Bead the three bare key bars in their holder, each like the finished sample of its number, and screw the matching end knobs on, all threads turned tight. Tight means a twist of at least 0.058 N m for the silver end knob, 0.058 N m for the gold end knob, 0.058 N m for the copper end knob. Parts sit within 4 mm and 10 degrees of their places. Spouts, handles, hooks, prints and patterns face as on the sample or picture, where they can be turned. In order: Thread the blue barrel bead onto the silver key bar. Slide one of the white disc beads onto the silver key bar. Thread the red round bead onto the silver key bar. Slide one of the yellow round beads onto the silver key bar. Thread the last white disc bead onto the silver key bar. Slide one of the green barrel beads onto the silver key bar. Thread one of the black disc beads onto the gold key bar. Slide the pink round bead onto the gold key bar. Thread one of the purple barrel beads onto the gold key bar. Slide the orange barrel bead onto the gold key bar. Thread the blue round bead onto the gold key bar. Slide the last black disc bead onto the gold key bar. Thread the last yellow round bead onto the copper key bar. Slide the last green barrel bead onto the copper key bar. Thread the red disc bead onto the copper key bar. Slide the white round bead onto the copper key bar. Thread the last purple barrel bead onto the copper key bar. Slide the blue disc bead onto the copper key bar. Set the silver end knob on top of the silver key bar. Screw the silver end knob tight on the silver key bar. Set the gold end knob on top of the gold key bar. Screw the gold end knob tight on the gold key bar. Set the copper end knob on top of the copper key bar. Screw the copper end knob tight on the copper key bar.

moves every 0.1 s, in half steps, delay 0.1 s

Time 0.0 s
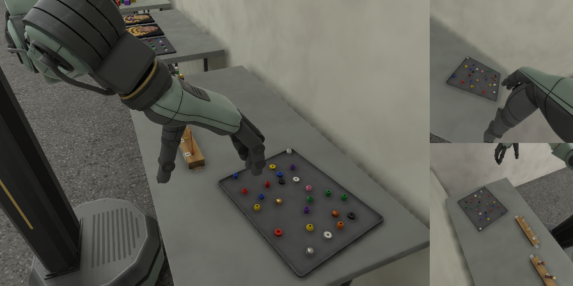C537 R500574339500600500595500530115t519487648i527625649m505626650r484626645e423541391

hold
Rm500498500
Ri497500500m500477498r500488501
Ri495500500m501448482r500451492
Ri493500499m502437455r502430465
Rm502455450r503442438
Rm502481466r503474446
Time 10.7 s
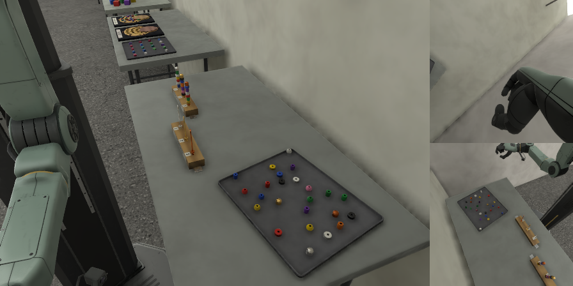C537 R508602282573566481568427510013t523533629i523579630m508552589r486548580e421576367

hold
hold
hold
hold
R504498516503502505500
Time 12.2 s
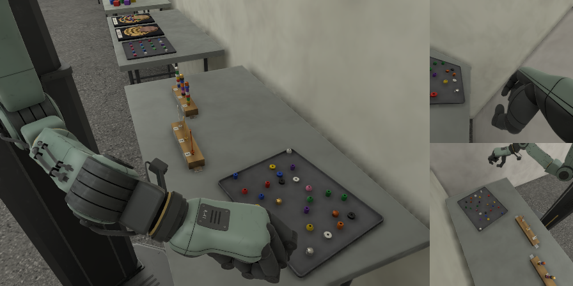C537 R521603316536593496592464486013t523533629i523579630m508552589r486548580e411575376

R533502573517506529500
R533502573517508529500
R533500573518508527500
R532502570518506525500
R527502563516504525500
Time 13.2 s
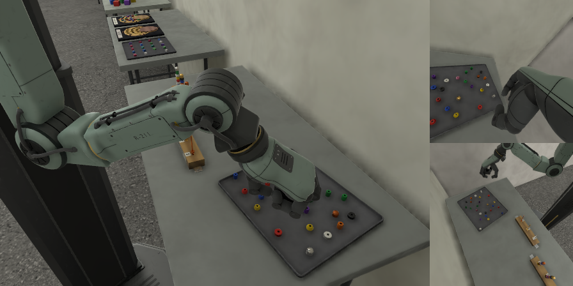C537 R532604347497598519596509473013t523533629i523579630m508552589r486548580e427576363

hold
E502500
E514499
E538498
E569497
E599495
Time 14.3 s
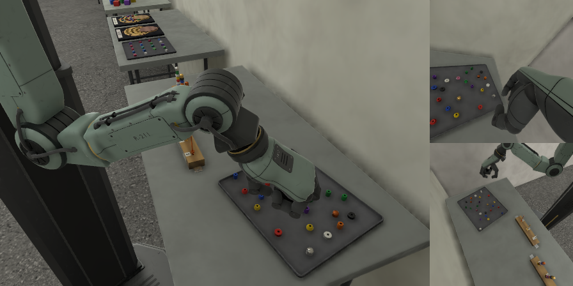C537 R532604347497598519596509473013t523533629i523579630m508552589r486548580e427576363

E631494
E606495
E574496
E542498
hold
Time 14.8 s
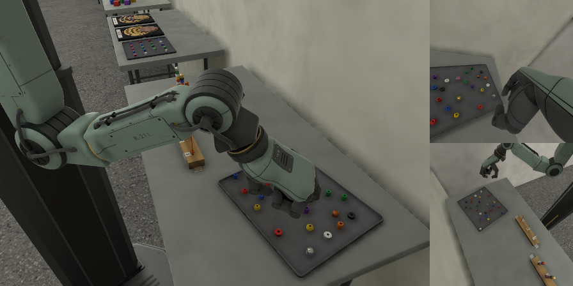C537 R532604347497598519596509473013t523533629i523579630m508552589r486548580e427576363

hold
hold
hold
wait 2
R496502516498492498500t500503500i500498500
R489508535496484497500t500502499
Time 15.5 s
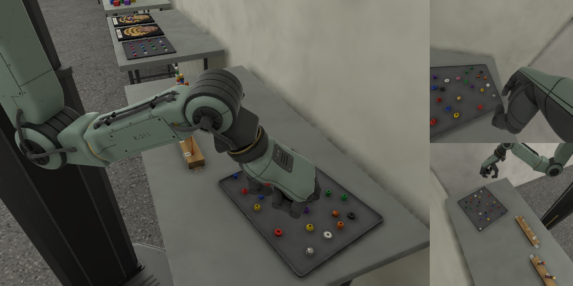C537 R532604347497598519596509473013t523533629i523579630m508552589r486548580e427576363

R481514556494476497500t500508497i501493497m500500497r500501497
R477518571495470495500t499502500i500498500m500500501r500501500
R475522581495466495500t500503499i501496499m500500499r500500499
R473526585493464495500t500496501i500502501m500500502r500499502
R473528585493464495500t500499500i500499500r500500501
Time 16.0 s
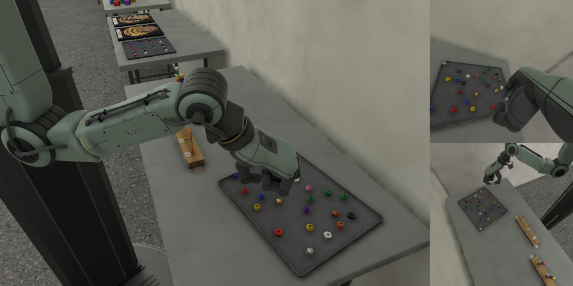C537 R527608363496599513600504496006t522538628i524575630m508552589r486549579e418576365

R473532585495464495500t500499501i499502501r500500501
R473538585495464495500t500500501
R473542585495464495500
R473550585495464495500
R474558581495466495500
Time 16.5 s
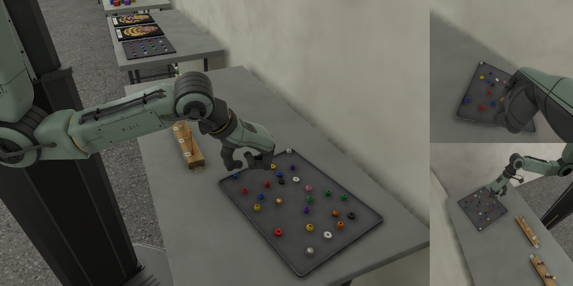C537 R520618386498600504595501530008t522537629i524576630m508552590r486548580e410576364

R478566567497472495500
R484568550498478498500
R492558529500488498500
R496542512502496498500
R498522502502498500500
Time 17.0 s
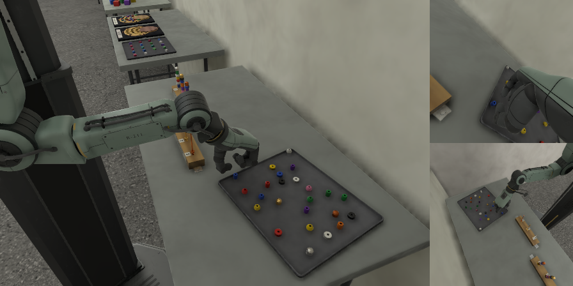C537 R515635402501600499586500552008t522537629i524576630m508552590r486548580e408575362

R500506500
hold
hold
R506514503
R509526505t500501500i500499500
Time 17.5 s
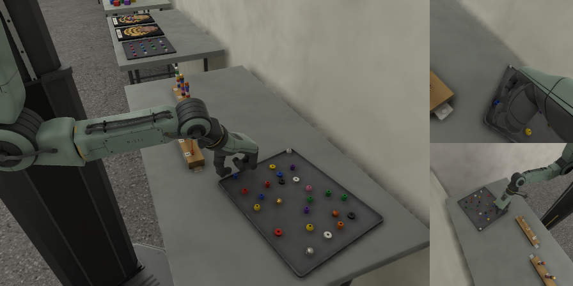C537 R515638402500600500585500553008t522537629i524576630m508552590r486548580e408575362

R508528503t500505500i501495500
R502524500
R500518500t500503500i501495500
R498512500t500502500i500495500
Rt500502500i500495500
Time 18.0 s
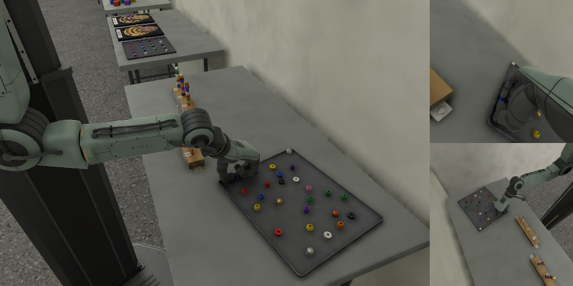C537 R516644403500600500585500553001t522541629i525571631m508552590r486548580e410576362

R500502500t500499499i500500499
Rt500501498i500498498m500500497r500500497
Rt500502498m500499496r500500496
Rt501504498i501497499
Rm500500496r500500497
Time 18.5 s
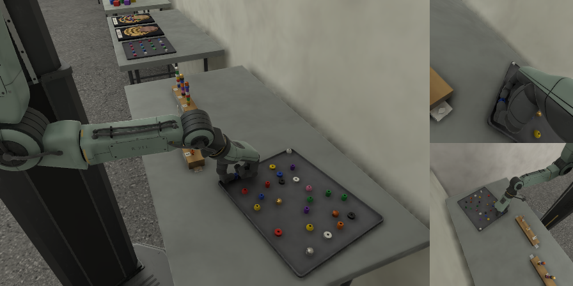C537 R516645403500600500585500553000t522541628i524569630m508552587r486549577e410576362

R500496500m500500496r500500497
R500482500t500503499i500497499m500500496r500500497
R498464502m500500496r500501497
R490440511r500501497
R480424523500496500500
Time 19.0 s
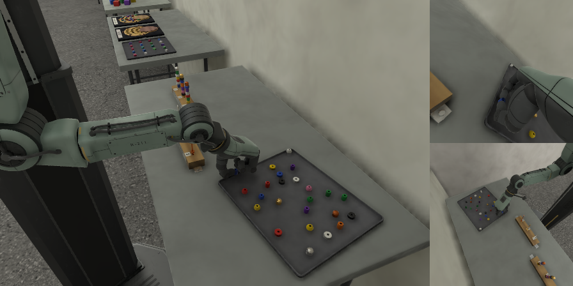C537 R516639403500600500585500552000t522542628i524569630m508552581r486549572e410576362

R465422541500494500500m500501498r500501498
R453426558500492502500
R445434567500490502500
R440444572500488502500
R438454577502488502500
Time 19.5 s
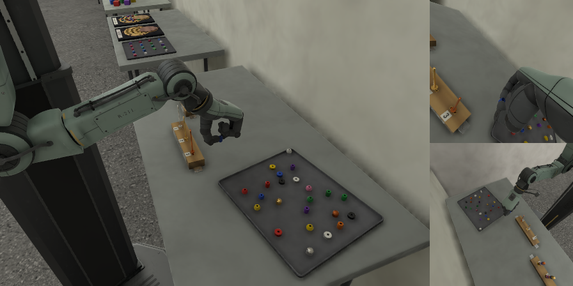C537 R506620415501600500582500557000t522542628i524569630m508553578r486550570e406575358

R435460581502488500500
R435468583502488500500
R433474583502488502500
R430480584502488502500
R432486585500486502500
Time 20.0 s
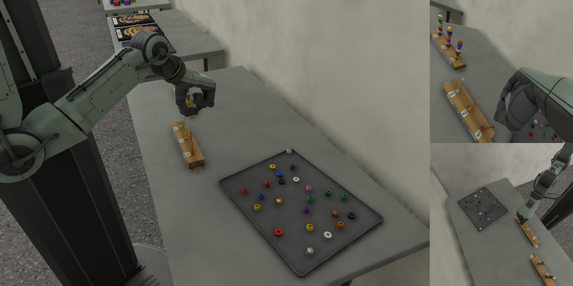C537 R486609439501600500575499567000t522542628i524569630m508553578r486550570e411575353

R437498579500488502500
R445510569502490502500
R461520547502492502500
R478524527
R492518511502498500500
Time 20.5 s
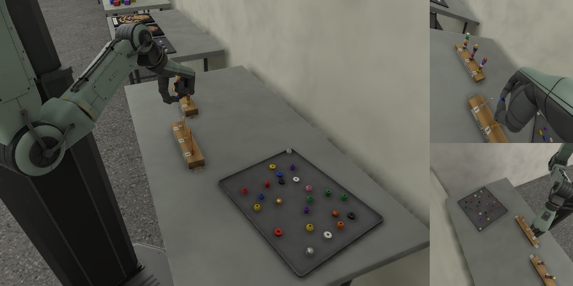C537 R472611456501600499568500573000t522542628i524569630m508553578r486550570e417576357

hold
hold
hold
R500508514
R500516526
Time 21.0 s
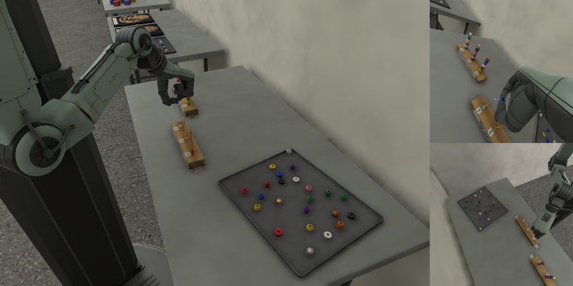C537 R472613457501600500568500573000t522542628i524569630m508553578r486550570e418576357

R501518520
R501514508
R498512500
R498510498
R500506498
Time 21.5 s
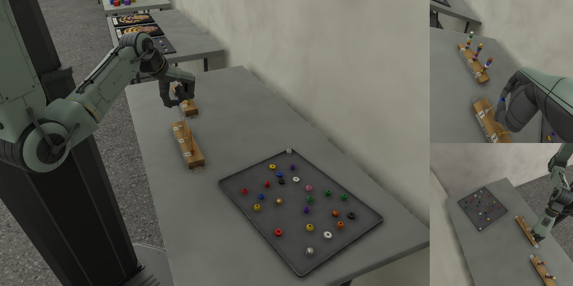C537 R471617461500600500568500573000t522542628i524569630m508553578r486550570e419576359

hold
hold
hold
R500510500
R500520500
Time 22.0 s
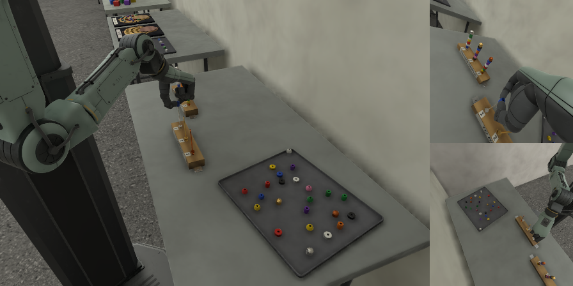C537 R472618461501600500568500573000t522542628i524569630m508553578r486550570e419576359

R500532500
R500540500t501502500i501496498m500501499
R500548500
R500552500
R500548500
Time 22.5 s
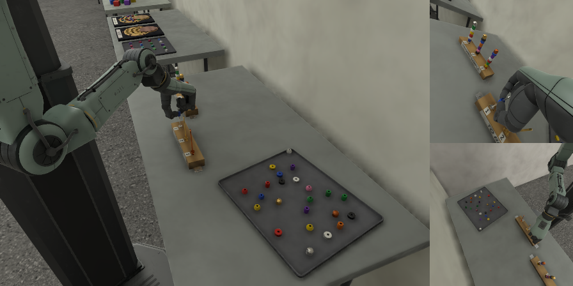C537 R472628461500600500568500573001t522541629i525568630m508554577r486550570e418576358

R500540500i500498499
R500530500t500501500i500499500
R500520500t500499500i500501500
R500510500
Rt500499500i500501500
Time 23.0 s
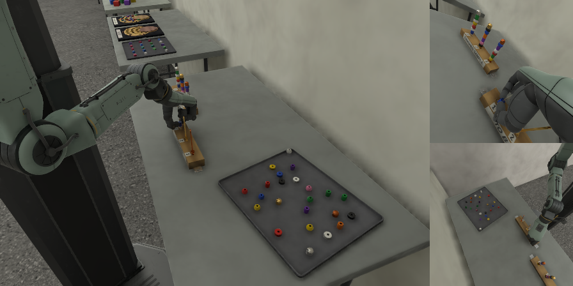C537 R472637461501600500568500573002t522540629i525569630m508554577r486550570e418576357

Rt500499500i500501500
Rt500497500i500504500
Rt500493500i499508500m500499504r500499503
Rt500495500m500499507r500499506
Rt500498500i499505500m500499509r500499507
R500498500m500500507r500499506
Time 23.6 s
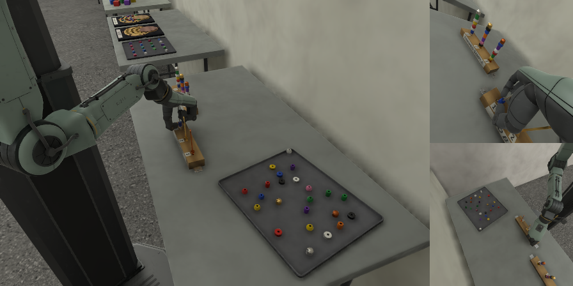C537 R472637461501600500568500573011t522534629i524576630m508553581r487549573e418576357

R500496500m500500505r500499504
R500484500
R500468500r500500501
R500448500
R500428500
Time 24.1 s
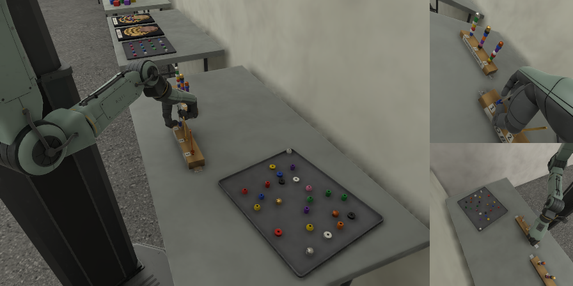C537 R472634461501600500568499573012t522534629i523578630m508552589r487548579e418576357

R507418495
R522416485
R545434468500502500500
R568466450500504500500
R582490438500506500500
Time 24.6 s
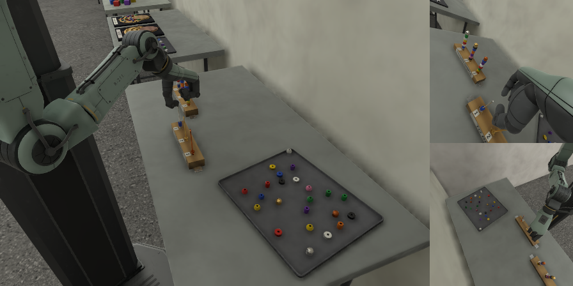C537 R477613457501600501568499573012t522534629i523578630m508552589r487548579e418576358

R589502437
R589506437498504500500
R587508436498506498500
R587512436500506498500
R587514436500506498500
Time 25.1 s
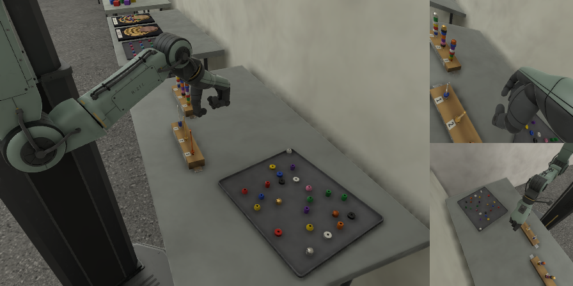C537 R500613440500600501571499570012t522534629i523578630m508552589r487548579e417576361

R586516438
R584520438498504498500
R586522438498506498500
R584522438498506498500
R584524440500504498500
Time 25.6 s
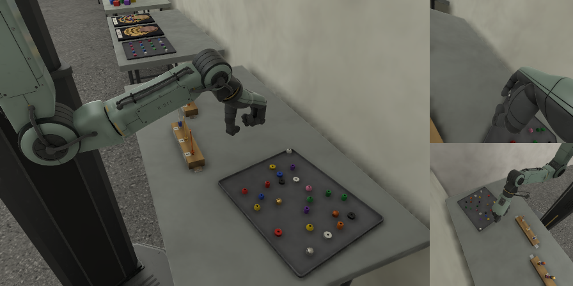C537 R524618423501600501574498567012t522534629i523578630m508552589r487548579e426576367

R584528440500504498500
R582534440498506498500
R580538441498506498500
R573542446500504498500
R562548455500504498500
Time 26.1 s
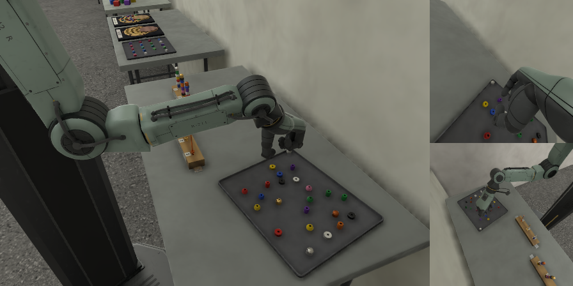C537 R547627406501600502577498564012t522534629i523578630m508552589r487548579e441574368

R545548468
R525540482
R509526493
R500512500
hold
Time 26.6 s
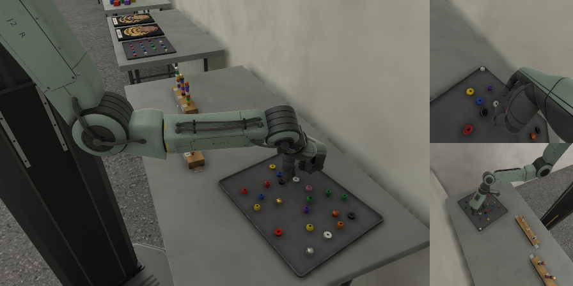C537 R558638398502600502578497562012t522534629i523578630m508552589r487548579e451572367

hold
R500500500
R502506500
R504516503
R504522503t500503500i500497500
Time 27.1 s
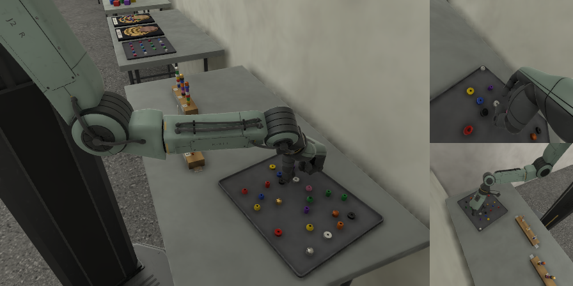C537 R558638398502600502578497562012t522534629i523578630m508552589r487548579e451572367

R502522500t500505500i500495500
R500520500
R500514500i501495500
R500508500i501495500
Rt500501500i501495500
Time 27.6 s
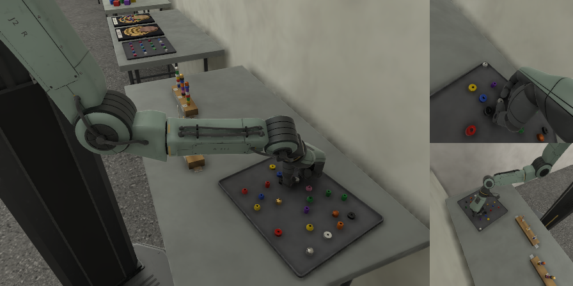C537 R558644398502600502578497562005t522539629i524574630m508552589r487548579e452572368

Rt500502500i500495500
Rt500500499i500499499
Rt500502498i500498498m500500498r500500498
Rt501505497i501496497m500500496r500500496
hold
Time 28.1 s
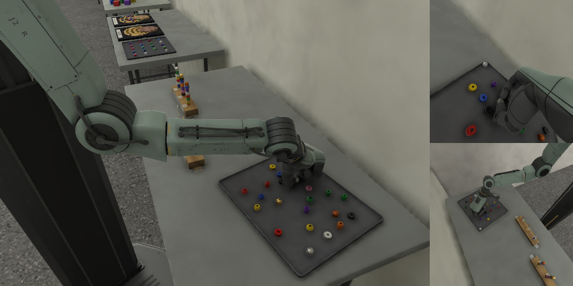C537 R558644398502600502578497562003t522539628i524570630m508552589r487548579e452572368

Rt500503499i500497499m500500496r500500496
Rm500500496r500500497
R500490500m500500496r500501497
R500474500
R491456507500502500500r500501499
